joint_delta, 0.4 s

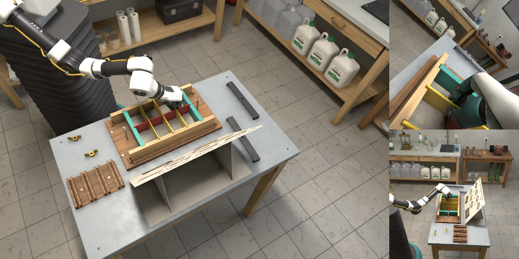R joints 40 3 72 28 -79 -45, 631 -178 71, 9 -1 -100, 70 71 6, 0, tips 15 40 124, 23 54 126, 6 54 125, -10 43 56, -22 42 50. Torso joints 391. Base. Camera 877 -853 970, -12 55 -83, 96 27 4

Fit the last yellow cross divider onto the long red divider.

R500500498500502499510t500492500i500509500m500508500r500499500l501499501 B500500500
